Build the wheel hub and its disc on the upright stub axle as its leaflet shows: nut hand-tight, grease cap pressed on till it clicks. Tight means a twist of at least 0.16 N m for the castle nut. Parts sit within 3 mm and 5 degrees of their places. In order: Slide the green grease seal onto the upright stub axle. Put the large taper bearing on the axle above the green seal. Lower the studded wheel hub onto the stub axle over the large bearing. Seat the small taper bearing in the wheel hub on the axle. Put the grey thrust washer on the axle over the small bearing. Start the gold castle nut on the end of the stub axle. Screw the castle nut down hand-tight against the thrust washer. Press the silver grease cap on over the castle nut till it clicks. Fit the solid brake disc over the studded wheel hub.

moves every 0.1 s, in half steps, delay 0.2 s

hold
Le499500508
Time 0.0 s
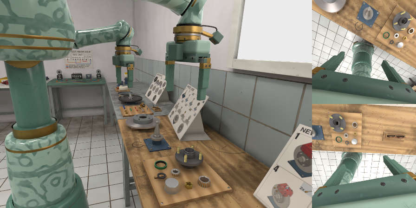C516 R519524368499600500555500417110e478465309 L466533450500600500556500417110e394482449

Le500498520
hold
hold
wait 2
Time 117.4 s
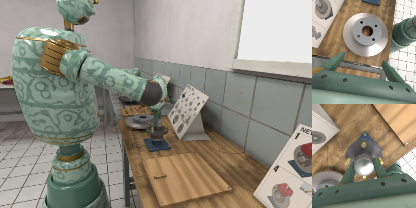C516 R503591481499600500472500404049e496532408 L469586580515587454405500470110e390532593

R500498500500500500510
hold
hold
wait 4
R498482498500508500500 L500510500500500500493
R498464500500516500500 L500526500500500500477
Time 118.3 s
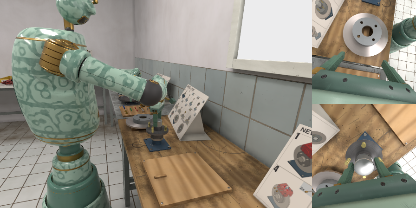C516 R503591481499600500472500404059e496532408 L469586580515587454405500470110e390532593

R495446506502524502500 L500546500
R492442515502532504505 L500556500500500500493
R485458533503536508500 L500550500
R475484552507534515505 L500534500
R469502565510532517500 L500516500
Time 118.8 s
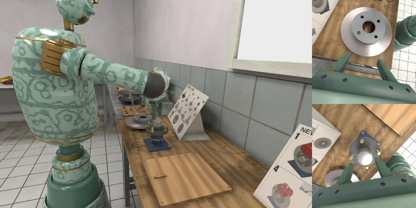C516 R502579484497600502450500413064e499523410 L469597580514587453404500470080e392538590

R467508569512532517505e486524541 L500506500
R467512571514532516500
R469514571517532514503
R471518565517532514500
R476524558519534514503
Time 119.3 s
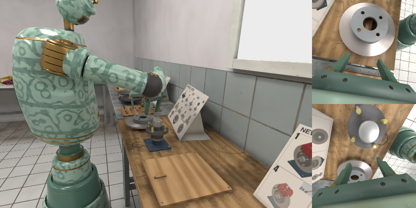C516 R495581500485598514429499430076e496527419 L470600580514587454405500470080e392539589

R479534550519534512500e485530505
R482542542519532510500e502494498
R487550533519532508500e518452498
R494556523519532508500e524428504
R501550512518526506500e517432512
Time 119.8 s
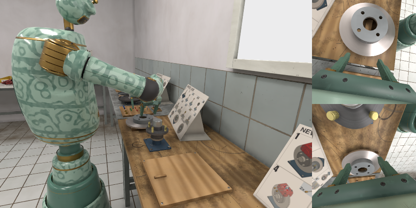C516 R489590514482592534411499454079e493532424 L470600580514587454405500470080e392539589

R504540502514520503500e509448515
R502522498e503470508
Re500490502
R500500498500500500500
hold
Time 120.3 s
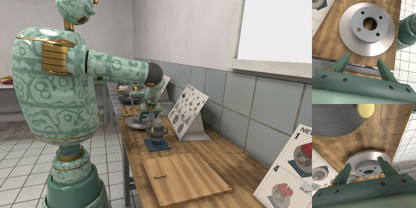C516 R489600517485587546405500470079e497518427 L470600580514587454405500470080e392539589

hold
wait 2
R500512500 L500512498
R498528502 L500528498
R498546504 L500546496
R498556504 L500556496
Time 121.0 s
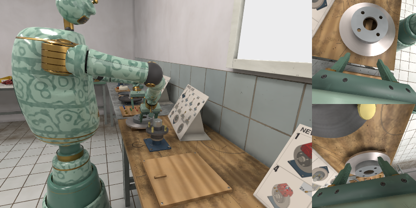C516 R489601517485587546404500470079e496518427 L470600580514587454405500470080e392540589

R496558504 L503558494500500500500
R495552506 L503554492
R497542510 L503544490500500500500
R497532512 L503532488
R495518514 L504518484
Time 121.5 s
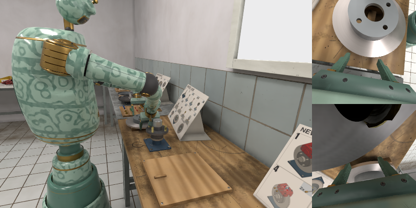C516 R488616518485587546405499470079e491531431 L470616578514587453404500471080e396548584

R494506518 L504506482
R494500518 L506500482
R494498516 L506498481
R494498516 L506498481
R492496515
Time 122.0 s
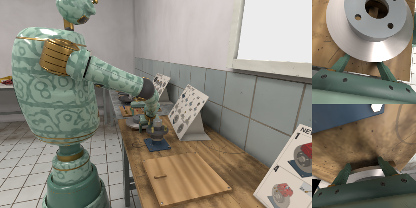C516 R487619521485588546405500470080e488534434 L471619575514588454405499470080e396549583

hold
hold
R492484515 L506488481
R492474515 L506478481
R492454515 L508458479
R490430517e518452502 L508434479
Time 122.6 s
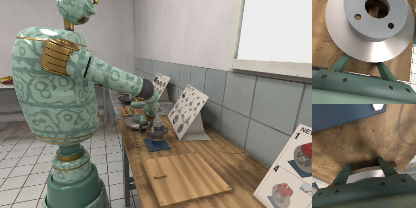C516 R487620522486588544405500470080e488534435 L471619575513588455405499470081e396549583

R488408517e524436498 L506412479
R488394517e524426496 L506400479
R490388519e520408502 L508392479
R490388515e513396507 L511390475
R494390503e511400495 L514394463
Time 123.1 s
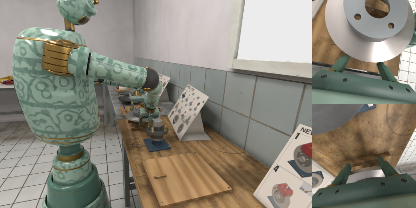C516 R488606521486589544405500470080e494521433 L471605575513589456405498470081e393542588

R499396488e511412475 L519402448
R508418463e517440449 L528422424
R514442443e519458432 L534442405
R519464432 L539464391
R521474430 L539474389
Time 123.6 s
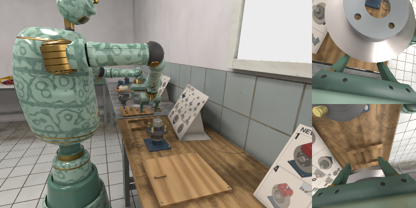C516 R491583513487589544404500470080e498496424 L474583568512589456405498470081e395534592

R519484428 L538482387
R519482430 L539482389
R519482430 L539480389
R519482430 L540480387
R519484430508500503500 L538480387
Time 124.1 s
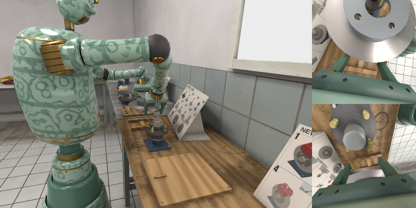C516 R498581493487589544404500471080e501494406 L482581547512589456405498470081e404539588

R519484430 L538480387e563532458
R519484430 L538480387490502495500
R519484430 L537482389
R517492435506500501500 L533488395
R514502445 L530498403
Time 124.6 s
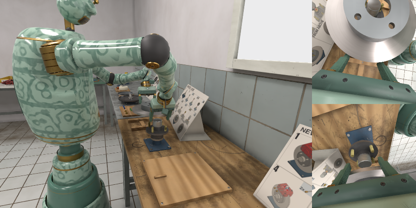C516 R508581467486589544404499471080e497497379 L491581522512589456404499471081e422547576

R507520469 L522516426
R499532492 L513528451
R491528511 L505526468
R488514519 L500512476
R488498521 L500496478
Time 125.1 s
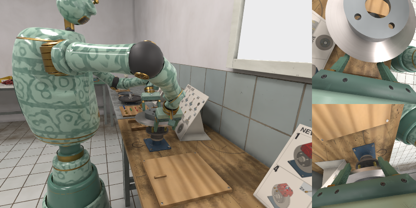C516 R512588453486589544404499472080e494503371 L497588508512589456404499472081e428551568

R488488519
hold
hold
hold
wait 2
R488486519 L500484476
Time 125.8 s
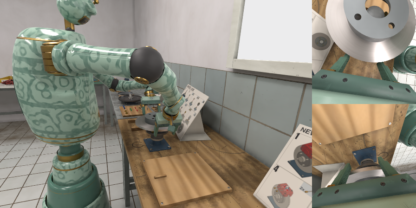C516 R512592453486589544404499472080e494505372 L496593508512589456404499472081e427553567

R488492519508498501500 L500488476494498495500
R488500521 L500494478
R488504521510498499500 L500498478494500495500
R488506521 L500504478
R490508519e505510513 L500506476e498516482
R490508519506498501500 L500506476
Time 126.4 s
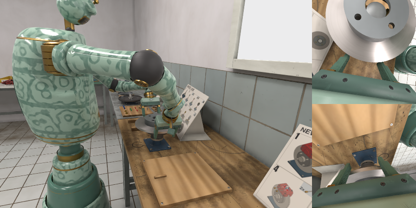C516 R512596453487588545404500472080e494508372 L496595508513589457404500472081e426554567

R490508519 L500508478
R490508521 L502506478492500497500
R492506521 L502506478
R490508519 L502506478
R490508519 L502506478
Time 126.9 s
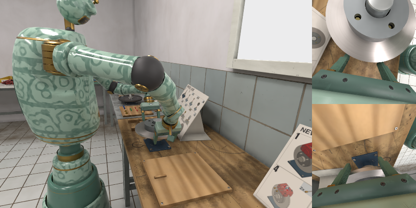C516 R512604453487588545404500472080e495512374 L496603507513590457404500471081e424558564

R490508519 L502506478
R492506521 L502506478
R492504521 L502502478
R492498519 L504496478
R490498519 L504498478
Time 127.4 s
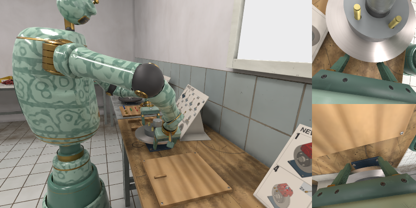C516 R512610453486588546404500471080e495517376 L496610507513589457404500471081e423560562

hold
hold
L502494480
R492492515 L502492482
R495490508 L499490490
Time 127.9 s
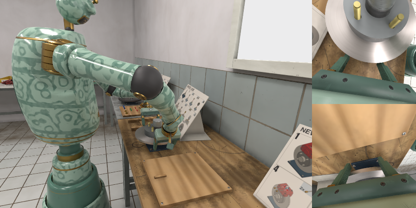C516 R512611453487587547404501472080e495517376 L496610507514589456404501471081e422560562

R498488496 L496486502
R504478480 L490478517
R508466465 L487466533
R508444465 L487446533
R507422473 L491422527
R506408479 L494406523
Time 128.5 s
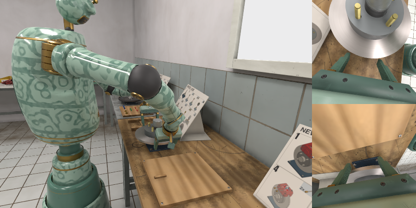C516 R513606448487587548404501471079e492514369 L494605511514588455404501471080e420557567

R504404480 L492404521e509460533
R504408480 L492408519
R504416482 L494416518
R503436486 L497436514
R503458490 L497458510
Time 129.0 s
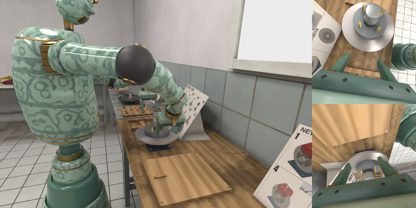C516 R514582443487587548404501471079e488502359 L492582517515588454404501471080e422547576

R500480496 L498480504
hold
hold
hold
hold
